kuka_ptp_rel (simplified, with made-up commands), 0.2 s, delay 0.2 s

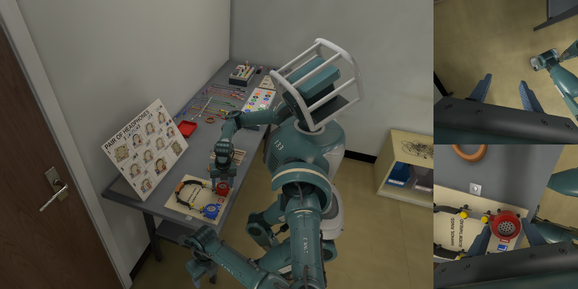R joints 65 19 -79 117 -111 102 164, 326 -17 45, 0 0 -100, -95 -32 0, 64. L joints 72 96 -83 127 84 -80 -4, 304 400 66, 1 1 -100, -59 -81 -1, 57. Torso joints 346. Base. Camera 177 812 950, 16 -76 -62, -98 -20 0

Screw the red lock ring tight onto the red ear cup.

R: PTP_REL {A1 1.27, A2 0.19, A3 -1.08, A4 -0.02, A5 0.97, A6 -1.02, A7 -10.91}
